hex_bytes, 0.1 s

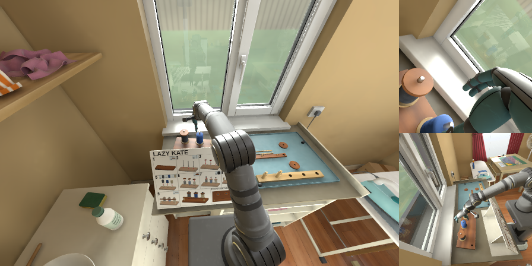R -24 516 600, -1 100 0, -17 0 99, 67, tips 12 -1 104, 18 78 105, 3 79 105. Base. Camera 716, 0 69 72, 100 0 0

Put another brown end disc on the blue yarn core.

6DE79D83980080387F2BA800800800800800800800800800800800800
